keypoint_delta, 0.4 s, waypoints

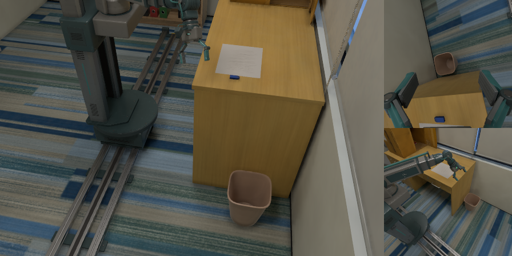R 20 738 1134, 13 84 -53, -86 36 35, 96. Base. Camera 1674, 1 70 72, 100 -1 0

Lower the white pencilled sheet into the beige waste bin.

R565543584559480544542475437
